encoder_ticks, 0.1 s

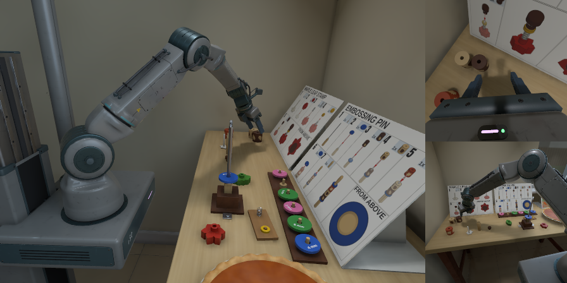R joints -31 45 28 80 -52 35 -129, 565 511 86, 47 29 -83, 53 -85 0, 64. Torso joints 436. Camera 375 -569 409, 0 94 -34, 100 1 3
1695,2556,2364,2959,1459,2442,585,64,436

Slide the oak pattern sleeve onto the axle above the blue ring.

1730,2607,2432,2899,1472,2437,441,64,436
